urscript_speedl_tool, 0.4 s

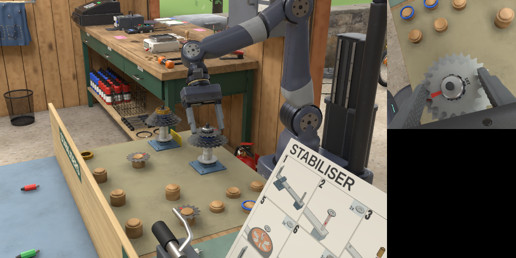R 38 453 1138, 18 82 -54, -95 0 -32, 73. Base. Camera 1457, 0 37 93, 100 1 0

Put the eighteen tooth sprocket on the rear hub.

speedl(in_tool([-0.013, 0.000, 0.016, 0.00, 0.00, 0.00]), a=5)
rq_move(119)
set_base([0.000, 0.000, 0.000])
